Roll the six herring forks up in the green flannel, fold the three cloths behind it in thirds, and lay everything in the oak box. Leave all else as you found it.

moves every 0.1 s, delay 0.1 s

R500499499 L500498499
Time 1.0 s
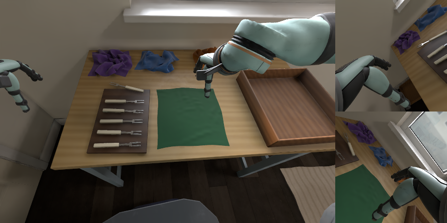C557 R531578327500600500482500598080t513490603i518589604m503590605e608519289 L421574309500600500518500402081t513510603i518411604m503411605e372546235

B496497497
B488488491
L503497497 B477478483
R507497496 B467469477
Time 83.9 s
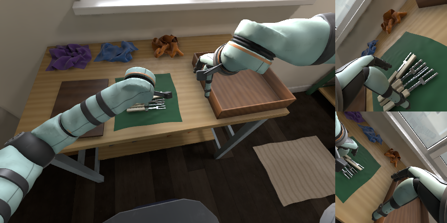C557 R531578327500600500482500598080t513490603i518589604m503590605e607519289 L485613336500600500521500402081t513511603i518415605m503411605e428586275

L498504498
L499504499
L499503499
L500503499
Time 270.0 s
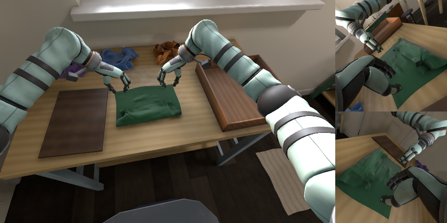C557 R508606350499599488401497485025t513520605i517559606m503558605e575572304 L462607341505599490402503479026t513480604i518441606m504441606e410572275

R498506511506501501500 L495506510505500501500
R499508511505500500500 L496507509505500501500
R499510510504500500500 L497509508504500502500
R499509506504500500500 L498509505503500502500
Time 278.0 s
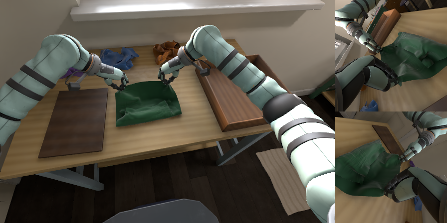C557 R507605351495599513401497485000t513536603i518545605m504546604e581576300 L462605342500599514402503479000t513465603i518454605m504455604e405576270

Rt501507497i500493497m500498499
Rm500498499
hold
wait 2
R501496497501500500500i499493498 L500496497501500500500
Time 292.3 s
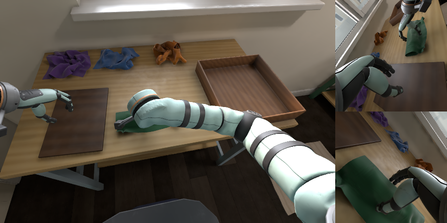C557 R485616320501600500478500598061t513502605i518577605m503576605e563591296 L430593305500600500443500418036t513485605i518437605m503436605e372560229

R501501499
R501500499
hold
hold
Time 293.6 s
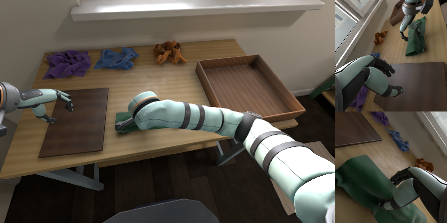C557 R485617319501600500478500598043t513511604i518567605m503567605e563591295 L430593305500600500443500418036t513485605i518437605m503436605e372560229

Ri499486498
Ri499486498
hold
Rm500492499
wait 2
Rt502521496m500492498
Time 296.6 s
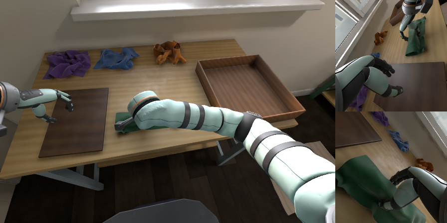C557 R485616319501600500478500598042t513511604i518566605m504567605e563591295 L430593305500600500443500418036t513485605i518437605m503436605e372560229

R501495499i500486497m500492498
R501495499t501520496i500486497m500492499
R501495499t501516497i500488498
R501496499t500508499i500493499m500496500
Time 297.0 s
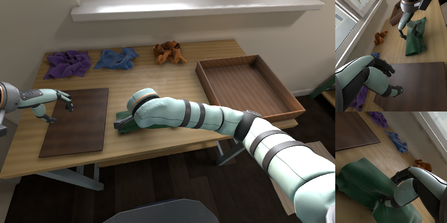C557 R485614320500600500478500598026t513521603i518559604m504561604e563590296 L430593305500600500443500418036t513485605i518437605m503436605e372560230

R501495499t500500501i500498501m500498501
R501493499t500500501i500498501m500498501
R502490499t500502500i500497500m500497500
R502489499m500497500
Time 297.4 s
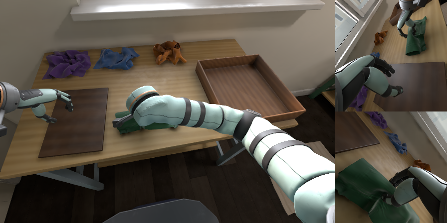C557 R485612319500600500478500598019t513525603i518555605m504558605e562590296 L430593305500600500443500418036t513485605i518437605m503436605e372560229

R501489499t500501500m500497500
R501489499t500499500
R501490499t499498501i500501501
R501493499t499492501i500508501m500506500
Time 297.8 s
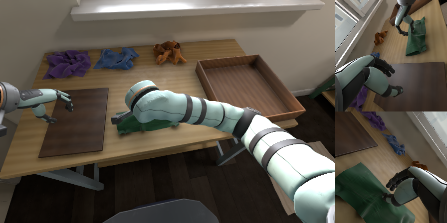C557 R486608319501600500478500598015t513526603i518553604m504555605e561588297 L430593305500600500443500418036t513485605i518437605m503436605e372560229

R501496499
hold
R501498499
hold
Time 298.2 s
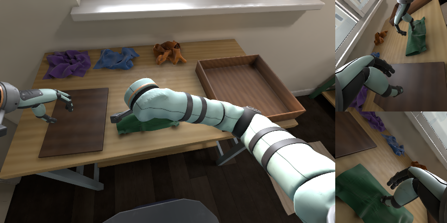C557 R485606319500600500478500598029t512519604i518561605m504561605e561588297 L430593305500600500443500418036t513485605i518437605m503436605e372560229

hold
R504498499t500498500i500501500m500501500 L504498500500498500500t500501500i500499500m500499500
R507497500t500496500i500503500m500503500 L507499501500495500500t500503500i500497500m500498500
R510497501t500495500i500504500m500504500 L511499501500493500500t500504500i500496500m500496500
R512497501t500497500i500503500m500503500 L514500502500491500500t500502500i500498500m500498500
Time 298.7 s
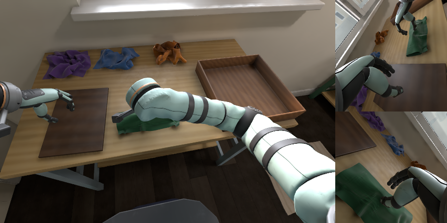C557 R487606320501600500478500598031t512517604i518562605m504562605e562588297 L431593305500600500446500416037t513485605i518436605m503436605e372560230

R513497501t500494500i500505500m500505500 L516501503500490500500t500504500i500496500m500495500
R513497502t501497500i500502500m500502500 L517501503501490500500t500502500i500498500m500498500
R512497501t501493500i500507500m500507500 L518502504501490500500t500506500i500494500m500495500
R512498501t500498500i500502500m500502500 L520503504500490500500t500502500i500498500m500499500
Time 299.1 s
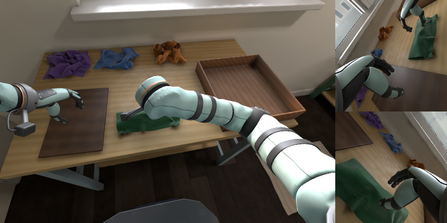C557 R492606320500600500478500598042t512512604i518566605m504567605e567588297 L437594307500600500459500409045t512489605i518432605m503431605e374562236

R512498501t500493500i500507500m500507500 L521504504500490500500t500507500i500494500m500494500
R512498501t500498500i500502500m500502500 L521504504500490500500t500502500i500498500m500498500
R511498501t500493500i500507500m500507500 L521504504500490500500t500507500i500493500m500493500
R511498501t500498500i500501500m500502500 L522504504500490500500t500503500i500498500m500497500
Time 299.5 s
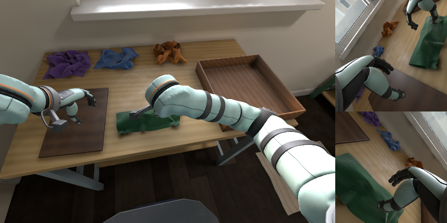C557 R497605321500600500478500598052t513507604i518572605m504572605e572588297 L446596309500600500474500404055t512494605i518427605m503427605e379566246

R511499501500499502500t500493500i500506500m500507500 L526505505500489499500t500508500i500493500m500492500
R512499501500499504500t500498500i500502500m500501500 L529506506501488497500t500503500i500497500m500497500
R513499501500499506500t500493500i500507500m500507500 L532507507501487494500t500508500i500492500m500492500
R513500500500498508500t500498500i500502500m500502500 L533509507502486492500t501503500i500497500m500497500
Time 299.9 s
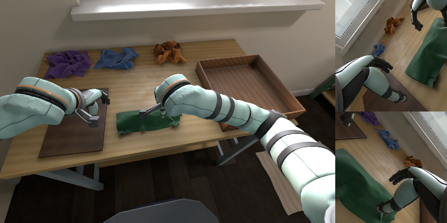C557 R501605322497600500477499597062t513502604i518577605m504577605e578588295 L457599312502600500490500400067t512501605i518421606m503421605e388571257

R511502500499497509500t500493500i500507500m500507500 L532510507502487491500t501508499i500494500m500492500
R510503500499497508500t500498500i500502500m500502500 L529511506502490492500t500503500m500496500
R507503499500498506500t500493499i500507499m500507500 L521512504502493495500t500505499i500495499m500495500
R503504499t500494499i500505499m500506500 L513512501501496497500
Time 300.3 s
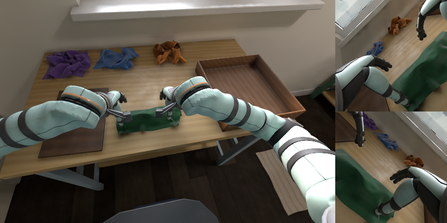C557 R505607323485599499474497596073t512496604i518583606m504582605e587590289 L471604315514599504509502400080t513507604i518414605m503414606e399579264

R500507499500500501500 L507512500
R500510499m500503500 L504512500501500499500
R500510499 L502511499
R500508499 L501508499
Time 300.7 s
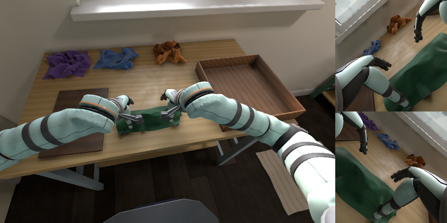C557 R506610323482598499473497596080t512490603i518588605m504588605e590592286 L475610316516598505513503401081t513509604i518412605m503412606e402583264

R500503499 L500503499
R500500499
hold
hold
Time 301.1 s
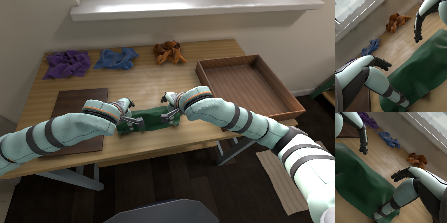C557 R506613323482598499473497596080t512490603i518588605m504589605e590593285 L475613316517598506513503401081t513509604i518412605m503412606e402585263

hold
hold
R499498499
hold
R499498499 L499498499
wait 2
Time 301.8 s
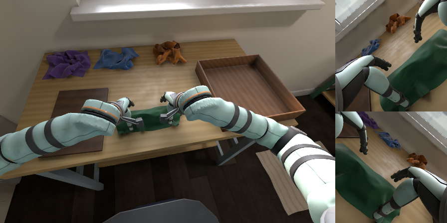C557 R506613323482598499473497596080t512490603i518588605m504589605e590593286 L475613316517598506513504401081t513509604i518412605m503412606e402585263

hold
R500500499 L500500499
R500502499 L500502500
R500504500 L500504500
R500504500 L500504500
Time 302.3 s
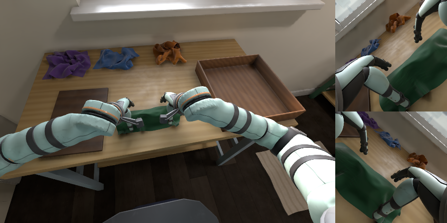C557 R506614323482598499473497596080t512490603i518588605m504589605e590594285 L475614316517598506513504401081t513509604i518412605m503412606e402585262

R500504500 L500504500
R500504500 L500504499
R500503499 L500503499
R500502499 L500502499
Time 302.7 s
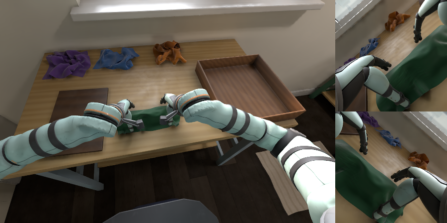C557 R506616323482598499473497596080t512490603i518588605m504589605e590595284 L475616317517598506513503401081t513509604i518412605m503412606e402586262

R500501499 L500501499
R500501499 L500501499
R500501499
hold
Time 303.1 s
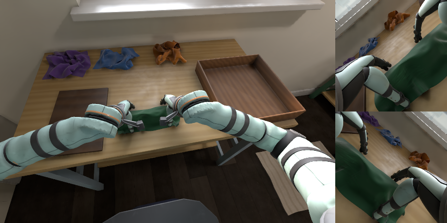C557 R506617323482598499473497596080t512490603i518588605m504589605e590595284 L475618317517598506513503401081t513509604i518412605m503412606e402587261

hold
Rt500505501i500497501m500498500 Lt500499500i500502500m500501499
Rt500508501i500493501m500495500 Lt500496501i499505501m500504500
Rt500508501m500495500 Lt500494501i500506501m500504500
Rt500506500i500495500m500495500 Lt500493500i500506500m500505500
Rt500505500i500497500m500495500 Lt500494500i500505500m500505500
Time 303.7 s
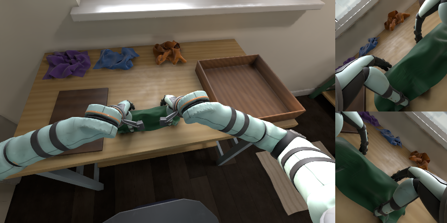C557 R506618323482598498473497596074t513496604i518582606m504585605e590595284 L475618317517598506513504401079t513507604i518416605m503415605e402587261

Rt500505500i500496500m500495500 Lt500495500i500504500m500505500
Rt500506500i500496500m500495500 Lt500494500i500505500m500505500
Rt500506500i500496500m500495500 Lt500494500i500505500m500505500
Rt500506500i500496500m500495500 Lt500495500i500504500m500505500
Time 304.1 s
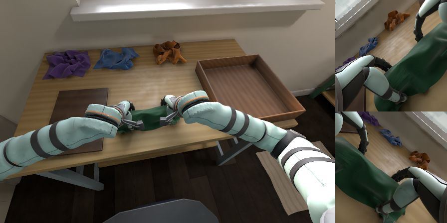C557 R506618323482598498473497596064t513501604i518577606m504579605e590595284 L475618317517598506513503401066t513500604i518422605m503421605e402587261

Rt500506500i500496500m500495500 Lt500494500i500505500m500505500
Rt500506500i500496500m500495500 Lt500494500i500505500m500505500
Rt500506500i500496500m500495500 Lm500505500
Rt500505500i500496500m500495500 Lt500495500i500505500m500505500
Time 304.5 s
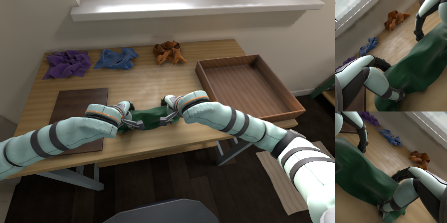C557 R506618323482598498473497596054t513507604i518573606m504574605e590595284 L475618317517598506513503401054t513493604i518428605m503426605e402587261

Rt500505500i500496500m500495500 Lt500495500i500505500m500505500
Rt500505500i500496500m500495500 Lt500495500i500505500m500505500
Ri500496500m500495500 Li500505500m500505500
Rt500504500i500495500m500495500 Lt500496500i500505500m500505500
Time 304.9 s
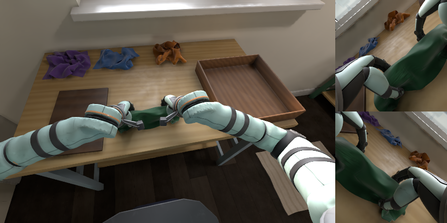C557 R506618323482598499473497596044t513512604i518568606m504569605e590595284 L475617317517598506513504401043t513489604i518433605m503432605e402587261

Rt499504500i500495500m500495500 Lt500496500i500505500m500505500
Ri500494500m500495500 Li500506500m500505500
Rt499504500i500494500m500495500 Lm500505500
Rt500504500i500494500m500495500 Lt499500500i500507500m500506500
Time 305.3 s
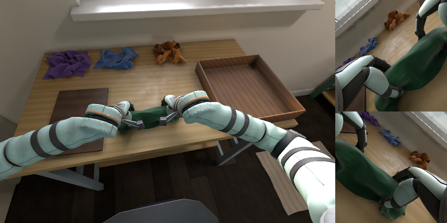C557 R506617323482598499473497596035t513515604i518563606m504564605e590595284 L475617317517598506513504401040t513488605i518435606m503436606e402587261

Ri500494500m500495500 Li500502500
Rt500505500i500493499m500495500 Lm500506499
Ri500492499m500495500 Lt500499500m500507499
Rt500501500i500492499m500495500 Li500501499
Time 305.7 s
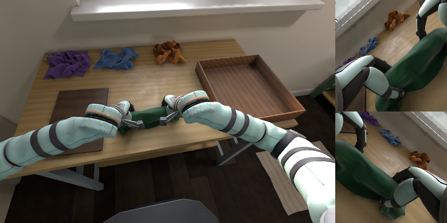C557 R506617323482598499473497596031t513516605i518559606m504560605e590595284 L475617317517598506513504401041t513491605i518437606m503439606e402587261

Ri500497500m500495500 Lt500496500i500504499m500503499
Rm500495500 Lt500486499i500509498m500505498
Rm500494500 L500500499t501477497i499514497m500507497
Lt501474495i499516496m501508497
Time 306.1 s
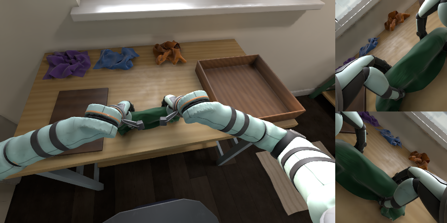C557 R506617323482598499473496596030t513514605i518557606m504556606e590595284 L475617317517598506513504401040t513492605i518439605m503440606e402587261

Rm500493499
Rt500510499i499492498m500496498
Rt501518497i499487496m500493497 Lm500508497
Rt501526494i499482494m500491496 Lt501475495
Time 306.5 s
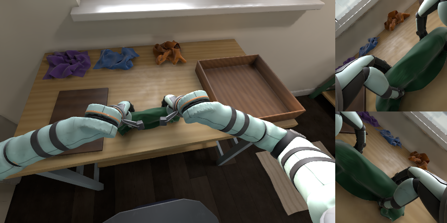C557 R506617323482598499473496596030t513513605i518557606m504555606e590595284 L475618317517598505513503401038t513491605i518440605m504440605e402587261

Rt501526493 Lm500509498
Ri499483494 Li500516496
Rt502524493m500492497
hold
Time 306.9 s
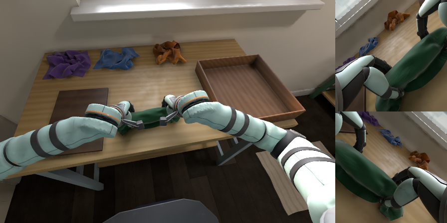C557 R506617323483598499474497596022t513518604i518555606m504550604e590595284 L475617317517598505513503401038t513492604i518440605m503441605e402587261

Rt502522494i500482494 Li499516496
hold
Lt502472495
Rt502522494i498481494m501494499
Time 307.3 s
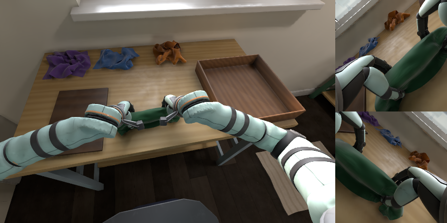C557 R506618323483598499474496596019t513520604i518555606m503549604e590595284 L475617317517598506513503401040t513493604i518440605m504441605e402587261

hold
hold
Rt502523493i500479493m500493498
hold
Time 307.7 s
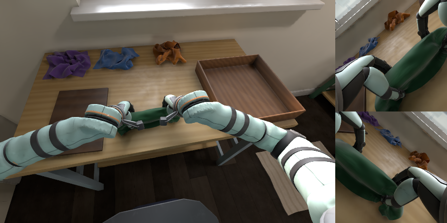C557 R506617323482598499474496596018t512520604i517554606m504548605e590595284 L475617317517598506513504401041t513494604i518440605m504441605e402587261

hold
hold
hold
hold
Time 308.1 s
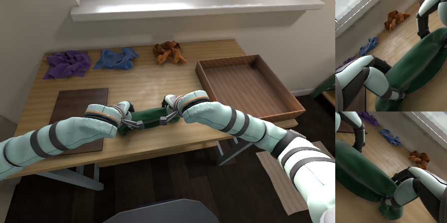C557 R506617323483598499474496596017t513520604i520553606m503547605e590595284 L475617317517598506513504401041t513494604i518440605m503441605e402587261

Rt502524493i497479493m500493497
hold
hold
Rt502525492i496479492m501493497
hold
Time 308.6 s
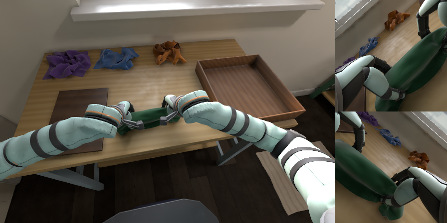C557 R506617324483598499474496596017t513520605i520553607m503546605e590595284 L475617317517598506513504401042t513495604i518440605m503441605e402587261

hold
hold
hold
hold
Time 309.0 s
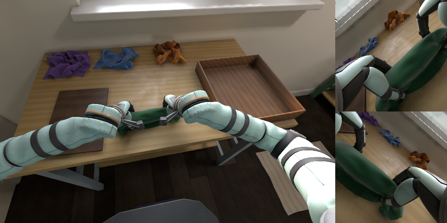C557 R506617323482598499474496596017t512520605i515553607m503546605e590595284 L475617317517598506513504401042t513495604i518440605m504441605e402587261

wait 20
R500499499 L501499500
R500498499 L501498500
R500497499 L501497499
R500496499 L500496499
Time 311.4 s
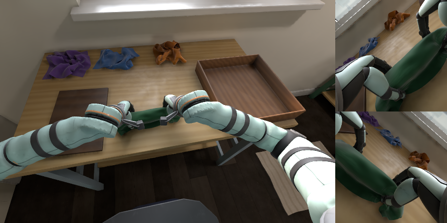C557 R506617323482598499473497596017t512520605i515553607m503546605e590595284 L475617317517598505513503401042t513495604i518440605m503441605e403587261

R499495498 L500495499
R499495498t503522493i502480493m501494497 L501495499
R500495499t502520495i502482494m501495498 L501494500
R500494499t503522494i501480493 L501494500
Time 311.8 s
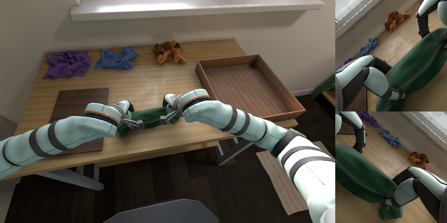C557 R506616323483598499473497596017t512520605i518553607m503546605e590595284 L475616316516598506513503401042t513495604i518440605m503441606e402586261

R499494498t502525492i498479492m500493497 L501494500
R499493498t502526492i498478492 L500493500
R499493498 L500492500
R499492498t502526492 L501491500
